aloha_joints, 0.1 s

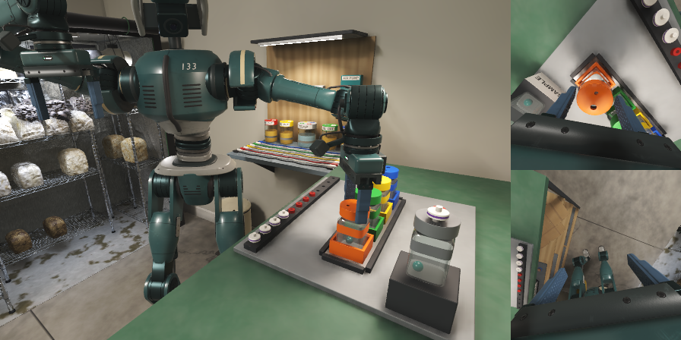R joints 114 37 -88 106 -67 100 -108, 398 -124 316, 0 0 -100, 0 -100 0, 110. L joints 50 69 -43 89 -104 98 -75, 452 461 119, 1 0 -100, -100 -2 -1, 70. Torso joints 441. Base. Camera 973 294 390, -94 -6 -34, -5 100 -3
[0.881, 1.198, -0.758, 1.552, -1.812, 1.711, -1.317, 0.64, 1.994, 0.638, -1.537, 1.845, -1.161, 1.746, -1.890, 1.00, 0.441, 0.000, 0.000, 0.000]

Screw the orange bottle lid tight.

[0.863, 1.191, -0.730, 1.548, -1.817, 1.720, -0.799, 0.64, 1.993, 0.638, -1.537, 1.845, -1.162, 1.746, -1.890, 1.00, 0.441, 0.000, 0.000, 0.000]
